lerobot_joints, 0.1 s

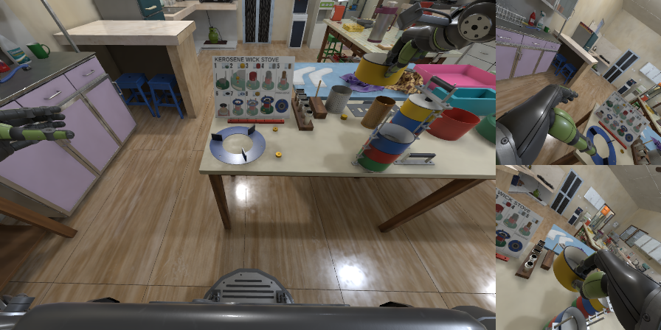R joints 118 63 -95 94 64 -67 47, 593 -381 364, 35 -7 -94, 91 -20 35, 0, tips 15 42 123, 24 54 125, 6 54 125, -10 43 56, -22 42 50. L joints 1 46 58 139 72 -85 88, 370 378 348, 69 -65 -31, -68 -74 4, 96, tips 15 12 123, 21 -106 124, 4 -106 125, -13 -107 122, -28 -104 102. Torso joints 336. Base. Camera 98 1 541, 65 1 -76, 1 -100 0
{"right_j1.pos": 118.5, "right_j2.pos": 62.8, "right_j3.pos": -95.5, "right_j4.pos": 93.5, "right_j5.pos": 64.3, "right_j6.pos": -66.8, "right_j7.pos": 46.9, "right_grip.pos": 0, "right_thumb_x.pos": 15.4, "right_thumb_y.pos": 42.5, "right_thumb_z.pos": 123.3, "right_index_x.pos": 23.9, "right_index_y.pos": 53.7, "right_index_z.pos": 125.2, "right_middle_x.pos": 6.5, "right_middle_y.pos": 53.8, "right_middle_z.pos": 125.3, "right_ring_x.pos": -10.5, "right_ring_y.pos": 43.2, "right_ring_z.pos": 55.6, "right_little_x.pos": -22.0, "right_little_y.pos": 42.0, "right_little_z.pos": 50.4, "left_j1.pos": 0.9, "left_j2.pos": 46.2, "left_j3.pos": 57.6, "left_j4.pos": 139.1, "left_j5.pos": 71.7, "left_j6.pos": -85.4, "left_j7.pos": 88.2, "left_grip.pos": 100, "left_thumb_x.pos": 15.0, "left_thumb_y.pos": 12.0, "left_thumb_z.pos": 123.1, "left_index_x.pos": 21.1, "left_index_y.pos": -105.6, "left_index_z.pos": 124.2, "left_middle_x.pos": 3.9, "left_middle_y.pos": -106.2, "left_middle_z.pos": 125.3, "left_ring_x.pos": -12.6, "left_ring_y.pos": -106.9, "left_ring_z.pos": 121.5, "left_little_x.pos": -28.2, "left_little_y.pos": -104.4, "left_little_z.pos": 102.2, "t1.pos": 336.5, "forward.pos": 0.0, "left.pos": 0.0, "turn_left.pos": 0.0}

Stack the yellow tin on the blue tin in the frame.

{"right_j1.pos": 117.7, "right_j2.pos": 69.5, "right_j3.pos": -93.3, "right_j4.pos": 90.1, "right_j5.pos": 75.8, "right_j6.pos": -59.9, "right_j7.pos": 27.3, "right_grip.pos": 0, "right_thumb_x.pos": 22.5, "right_thumb_y.pos": 85.6, "right_thumb_z.pos": 93.3, "right_index_x.pos": 17.0, "right_index_y.pos": 28.0, "right_index_z.pos": 110.4, "right_middle_x.pos": 3.8, "right_middle_y.pos": 27.8, "right_middle_z.pos": 107.3, "right_ring_x.pos": -10.7, "right_ring_y.pos": 43.5, "right_ring_z.pos": 55.4, "right_little_x.pos": -21.6, "right_little_y.pos": 42.0, "right_little_z.pos": 50.3, "left_j1.pos": 0.8, "left_j2.pos": 46.0, "left_j3.pos": 57.7, "left_j4.pos": 139.1, "left_j5.pos": 71.6, "left_j6.pos": -85.3, "left_j7.pos": 88.1, "left_grip.pos": 100, "left_thumb_x.pos": 15.0, "left_thumb_y.pos": 11.9, "left_thumb_z.pos": 123.1, "left_index_x.pos": 21.1, "left_index_y.pos": -105.6, "left_index_z.pos": 124.2, "left_middle_x.pos": 3.9, "left_middle_y.pos": -106.2, "left_middle_z.pos": 125.3, "left_ring_x.pos": -12.6, "left_ring_y.pos": -106.9, "left_ring_z.pos": 121.5, "left_little_x.pos": -28.2, "left_little_y.pos": -104.4, "left_little_z.pos": 102.2, "t1.pos": 337.5, "forward.pos": 0.0, "left.pos": 0.0, "turn_left.pos": 0.0}
